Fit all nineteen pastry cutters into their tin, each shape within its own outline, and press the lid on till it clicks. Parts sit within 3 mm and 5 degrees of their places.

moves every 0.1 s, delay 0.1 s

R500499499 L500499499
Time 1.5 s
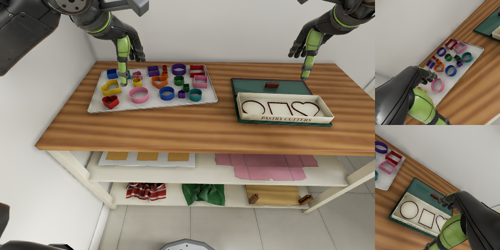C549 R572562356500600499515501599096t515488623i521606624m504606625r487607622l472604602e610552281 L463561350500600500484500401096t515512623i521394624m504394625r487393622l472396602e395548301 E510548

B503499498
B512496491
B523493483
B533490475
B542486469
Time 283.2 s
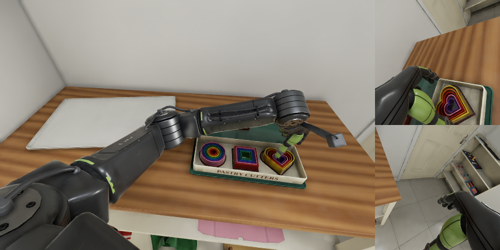C544 R642566236500600500585500553096t515488623i521606624m504606625r487607622l472604602e610550154 L578609336500600500419500441086t515504625i524404625m506403625r490460566l479461559e484582327 E530544

L483499524500486500500t500490500i500512500m500512500
L477499533500481500500t500490500i500512500m500512500
L471499540500477500500t500490500i500512500m500512500
L469500543500474500500t500491500i500510500m500512500e487496506
L468500545500473500500t500491500i500505500m500505500
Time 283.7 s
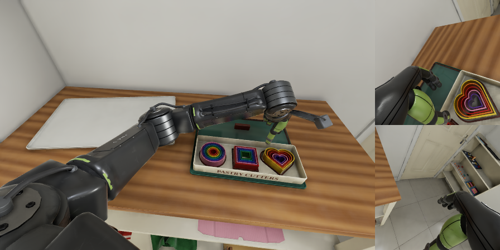C544 R642566236500600500585500553096t515488623i521606624m504606625r487607622l472604602e610550154 L568608350500600500439500421048t515487625i524425625m506423625r490460566l479461560e479582329 E530544

L469498544501474500500t500495500i500501500
L473498538501477500500t501497499i500504499m500503499l500500499
L478500531500482500500t500496500i500502500m500503500l500501500
L485502520500488500500t500495499i500502500m500502500
L492504510501493500500t500499500i500499500
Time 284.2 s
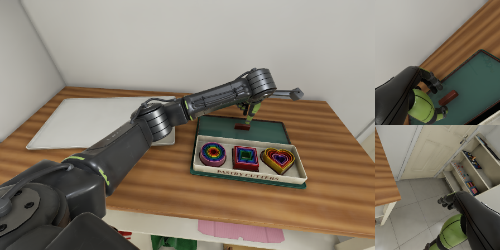C544 R642566236500600500585500553096t515488623i521606624m504606625r487607622l472604602e610550154 L553608372500600500480500402031t515478624i524432625m506431625r490460566l479461559e475580331 E530544

L496506504t500499500
L499507500
L499505499
L499503499
hold
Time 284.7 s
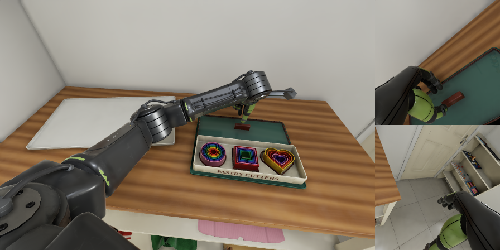C544 R642566236500600500585500553096t515488623i521606624m504606625r487607622l472604602e610550154 L551612375500600500486501401029t515475624i524431625m506431625r490460566l479461560e474581331 E530544

hold
L501502501
L502505501
L503511501
L502516501
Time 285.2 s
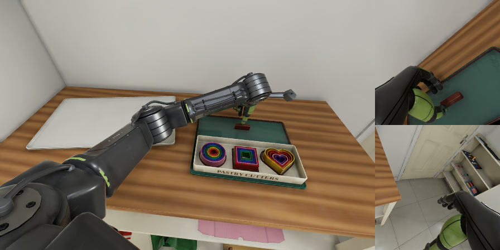C544 R642566236500600500585500553096t515488623i521606624m504606625r487607622l472604602e610550154 L552614375500600501486501401029t515475624i524431625m506431625r490460566l479461560e475583330 E530544

L501518500499500500500
L500518500e501504498
L500517500
L499513500
L499508499
